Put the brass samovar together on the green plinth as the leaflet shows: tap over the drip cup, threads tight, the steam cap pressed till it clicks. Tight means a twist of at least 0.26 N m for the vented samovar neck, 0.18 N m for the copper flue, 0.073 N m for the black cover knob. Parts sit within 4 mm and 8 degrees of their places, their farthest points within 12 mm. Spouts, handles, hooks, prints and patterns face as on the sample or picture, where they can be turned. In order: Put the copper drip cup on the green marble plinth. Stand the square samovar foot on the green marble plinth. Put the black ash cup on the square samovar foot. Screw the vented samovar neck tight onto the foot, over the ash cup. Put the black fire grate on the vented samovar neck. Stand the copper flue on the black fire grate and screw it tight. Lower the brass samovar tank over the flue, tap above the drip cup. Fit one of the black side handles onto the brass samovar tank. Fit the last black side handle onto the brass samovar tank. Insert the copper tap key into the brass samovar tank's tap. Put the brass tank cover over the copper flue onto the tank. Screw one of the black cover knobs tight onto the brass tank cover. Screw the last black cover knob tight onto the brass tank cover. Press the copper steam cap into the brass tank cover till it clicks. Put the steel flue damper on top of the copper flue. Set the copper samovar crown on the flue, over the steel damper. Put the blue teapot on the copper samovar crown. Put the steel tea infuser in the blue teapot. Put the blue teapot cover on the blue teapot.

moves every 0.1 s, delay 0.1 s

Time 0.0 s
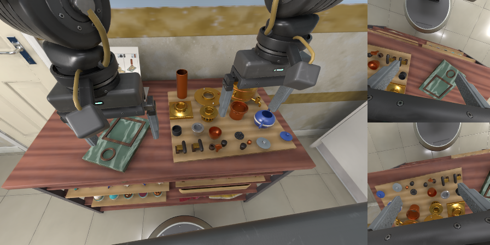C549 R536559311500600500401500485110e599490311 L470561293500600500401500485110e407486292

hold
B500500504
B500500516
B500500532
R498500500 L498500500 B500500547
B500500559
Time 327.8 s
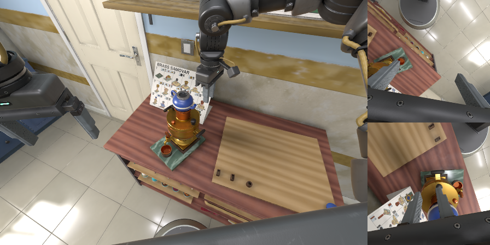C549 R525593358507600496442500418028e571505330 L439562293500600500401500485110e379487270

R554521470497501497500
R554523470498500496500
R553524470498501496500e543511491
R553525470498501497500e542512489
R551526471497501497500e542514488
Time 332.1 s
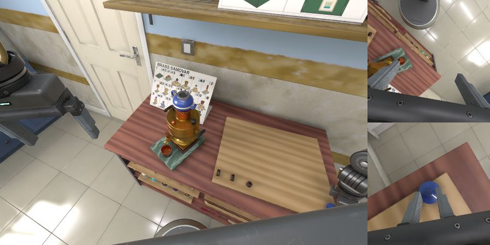C549 R660673283530593477438500422028e656557270 L439562293500600500401500485110e379487271

hold
hold
R499500500500500500472
R499500500
R500500500
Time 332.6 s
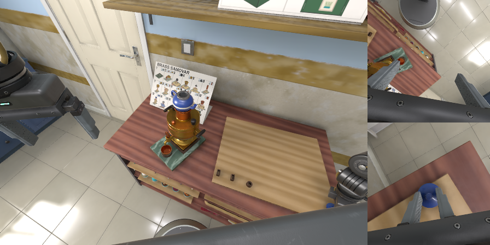C549 R661676283529593477438500422028e655558272 L439562293500600500401500485110e379487271

hold
hold
hold
hold
hold
R497494502500499500500
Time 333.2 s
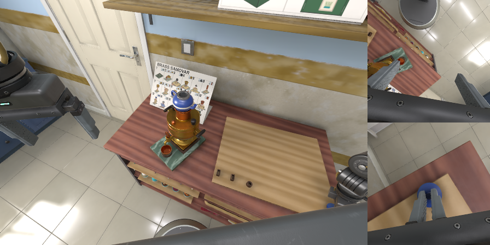C549 R661676282529593477438500422011e655558272 L439562293500600500401500485110e379487270

R491489506500498500500
R479486515500495500500e498500504
R466486524500492500500e494504516
R456486531500491500500e492507526
R452487534500491500500e488510534
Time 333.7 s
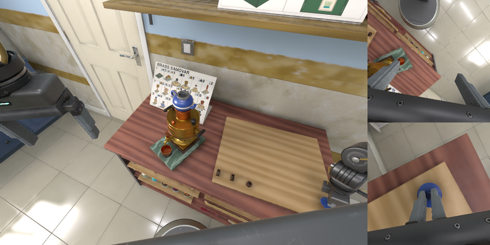C549 R652671289531593479444500417011e655558273 L439562293500600500401500485110e379487271

R451486535500491500500e483509542
R450485535499490500500e480505548
R451483534499490500500e477502549
R451482533500490500500e472500550
R451482534500491500500e469492552
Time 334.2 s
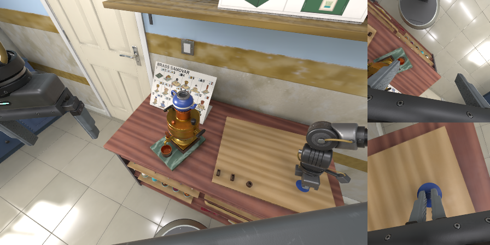C549 R629663305534593484458500409011e647561292 L439562293500600500401500485110e379487270

R451481534500491500500e461484556
R452480534500491500500e456478555
R452478533500490500500e454477550
R452478532500490500500e453476544 Le499501499
R452477532500490500500e451472540
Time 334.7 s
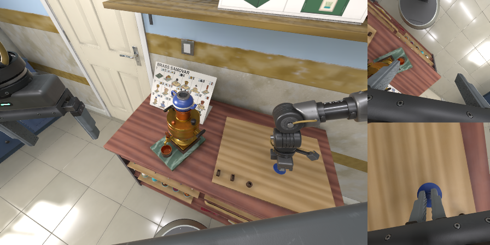C549 R606654320536593490473500404011e629554317 L439562293500600500401500485110e379487270

R452475532500490500500e447470536
R454475531500490500500e452473528
R453474531499490500500e450470524
R454472530499490500500e451468519
R454470530500490500500e452468515
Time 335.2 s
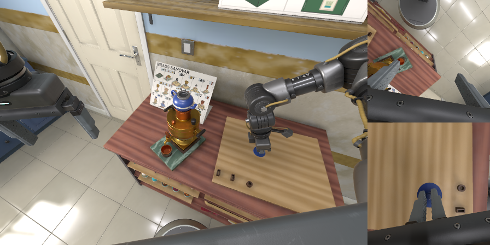C549 R585643333537593495487500401011e605541332 L439562293500600500401500485110e379487270

R455470529500490501500e456473510
R455469529500490501500e454467506
R456468529500489500500e454466503
R456466528501489500500e457470500
R456464526501489500500e462475498
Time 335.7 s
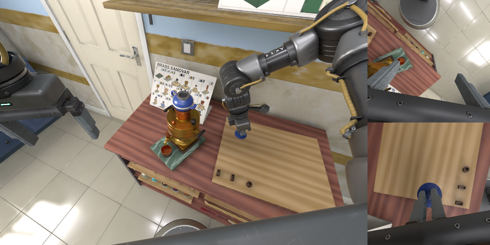C549 R561627349538593502506499400011e582525337 L439562293500600500401500485110e379487270

R457463525500489500500e463474495
R458462524500489500500e458468490
R458461524500489500500e458467487
R458459523501489500500
R458459520500489500500
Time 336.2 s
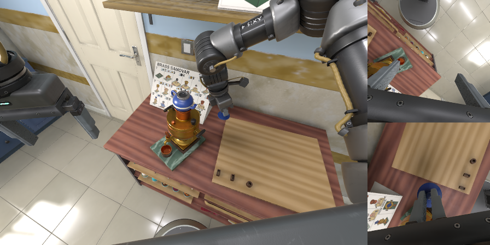C549 R540609360536593509524500403011e562511333 L439562293500600500401500485110e379487270

R458459519500488500500
R457460518500487501500
R456462517500487500500
R452469515500487500500
R447477513501487500500e451496483
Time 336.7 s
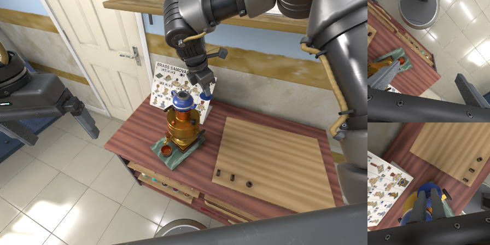C549 R520590369534593515543499410011e545502326 L439562293500600500401500485110e379487270

R451491510501489500500
R459501509501490500500
R473507506500493500500
R485507505500496501500
R494504502
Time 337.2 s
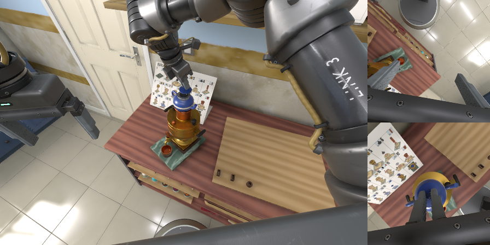C549 R500588373531593521557499418011e526505321 L439562293500600500401500485110e380487271

hold
hold
hold
hold
R500501499
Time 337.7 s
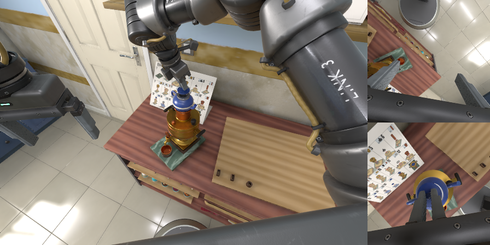C549 R499589373530593521558500418011e525506321 L439562293500600500401500485110e379487271

R500502498
R500504497
R500505497
R500506498
R500506499
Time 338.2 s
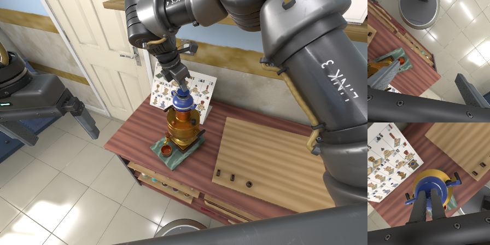C549 R499590372530593522558500418011e525506321 L439562293500600500401500485110e379487271

R500506500
R500506500
R500506500
R500505500
R500505500
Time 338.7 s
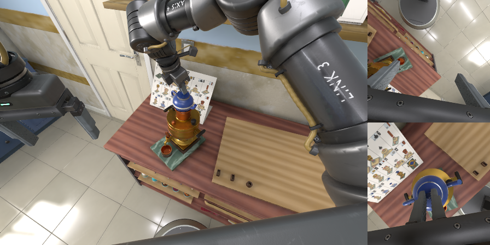C549 R499593372530593521558500418011e525508322 L439562293500600500401500485110e379487270

R500504499
R500500500
hold
hold
hold
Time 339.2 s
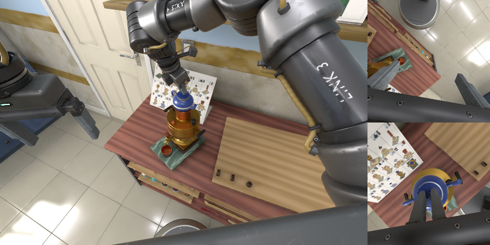C549 R499593372530593521558500418011e525508322 L439562293500600500401500485110e379487271

hold
hold
R501500500500500500514
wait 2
R500499500
R499498500
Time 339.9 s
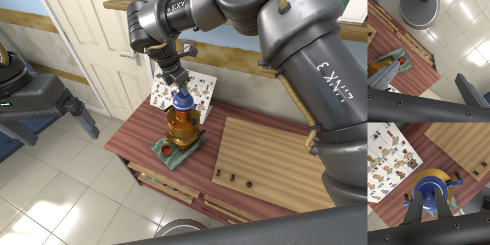C549 R499593372530593521558500418025e525508322 L439562293500600500401500485110e379487270

R497491498
R497482494
R504473487
R515470479500500500540
R530472474500500500540e533462489
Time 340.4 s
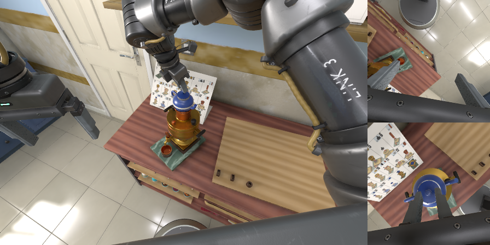C549 R498588370530593521558500418025e526504320 L439562293500600500401500485110e379487270

R540480472500500500540e542462489
R548490472499500500540e548470493
R549500473499500500540
R545508476
R538512479
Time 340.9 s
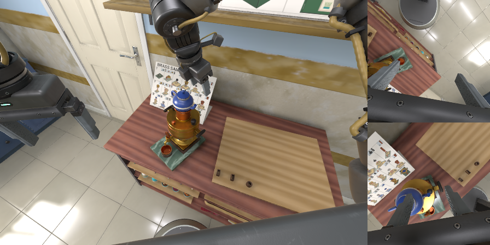C549 R517580358530593522558500418069e546489317 L439562293500600500401500485110e379487271

R526513484
R517510489
R508506494
hold
hold
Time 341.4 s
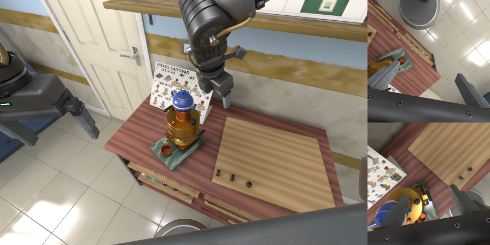C549 R529584351530593522558500418081e558489319 L439562293500600500401500485110e379487271

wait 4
R500500499
hold
hold
R501500500
hold
hold
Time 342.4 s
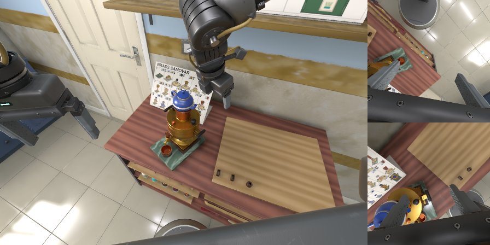C549 R529585351530593521558500418081e558489319 L439562293500600500401500485110e379487270

hold
hold
hold
hold
hold
